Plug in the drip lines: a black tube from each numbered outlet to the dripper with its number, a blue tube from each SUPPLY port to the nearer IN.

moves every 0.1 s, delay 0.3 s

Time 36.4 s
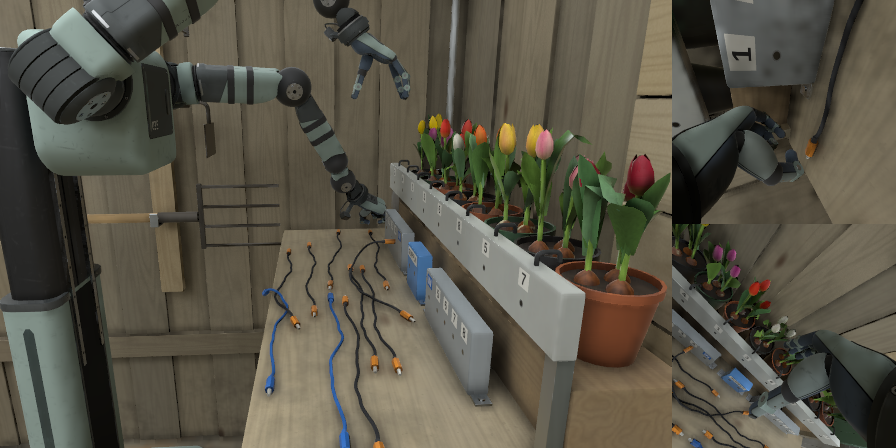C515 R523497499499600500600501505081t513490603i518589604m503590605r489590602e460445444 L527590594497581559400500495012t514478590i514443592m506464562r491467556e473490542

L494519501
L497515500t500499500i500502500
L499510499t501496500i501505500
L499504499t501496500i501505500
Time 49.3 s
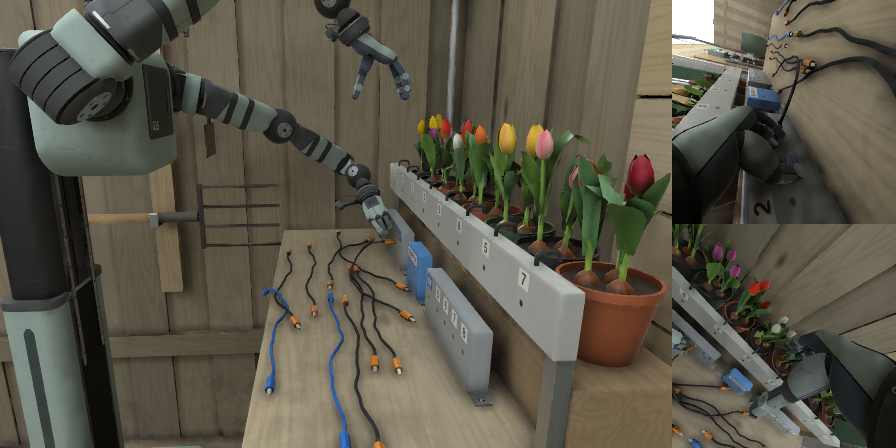C515 R523497499499600500600501505081t513490603i518589604m503590605r489590602e460446444 L530588544541591488497514599016t514481591i514442592m505464562r492467555e463514560

hold
hold
hold
hold
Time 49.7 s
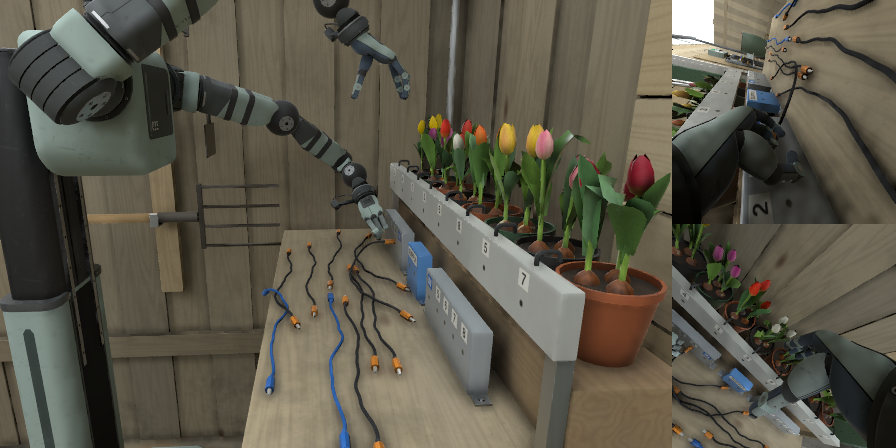C515 R523497499499600500600501505081t513490603i518589604m503590605r489590602e460446444 L528588545540591488497514599015t514480590i514442592m505464563r492466556e464509559

hold
hold
hold
L495495498t500498500i500501500
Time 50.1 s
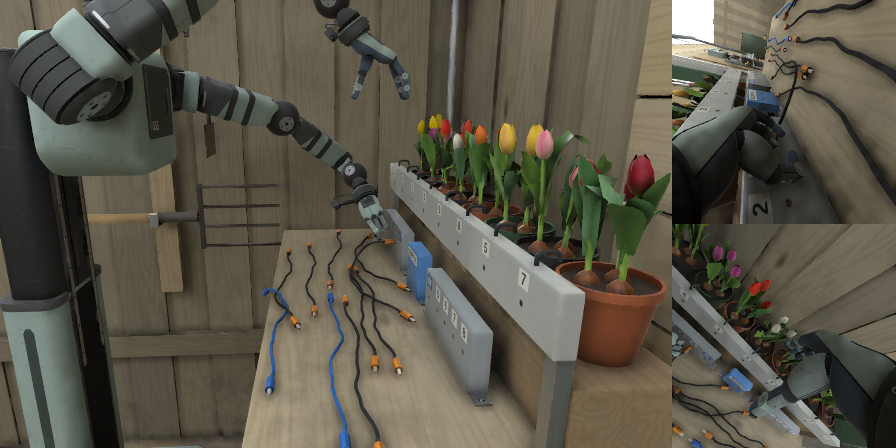C515 R523497499499600500600501505081t513490603i518589604m503590605r489590602e460446444 L528588545540591488497514599015t514480590i514442592m505464563r492466555e464509559

L491491498t500497500i501504499m500500499
L487487498t500499500i500501500e507473496
L484485499500499500500t500497499i500503499e505468498
L483487499501494499500t499500500i500499500e506465496
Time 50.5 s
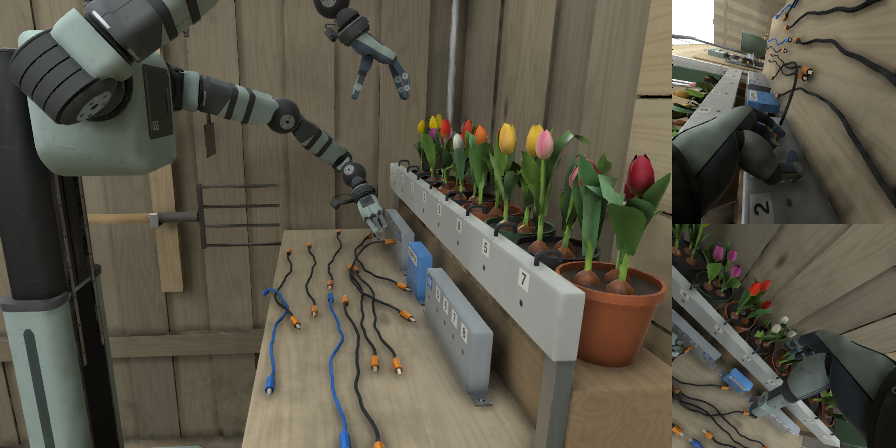C515 R523497499499600500600501505081t513490603i518589604m503590605r489590602e460446444 L527587545540591488497514599013t514479590i514442592m505464563r492466555e465507559

Re500501502 L482491498501489498500t500501500m500500501e504467493
L480493497501486498500
L478495498502483498500
L481495501502482497500
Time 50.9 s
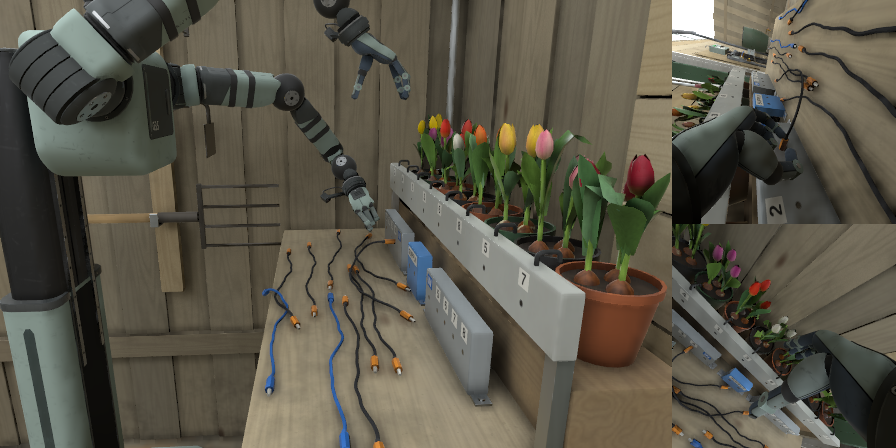C515 R523497499499600500600501505081t513490603i518589604m503590605r489590602e460446444 L521582545542590491491514599011t514477590i515444591m505464562r492466555e468493557

L484497504502482497500t500501500i500499500
L488498507502482498500
L491499511502482498500
L495500515502482498500
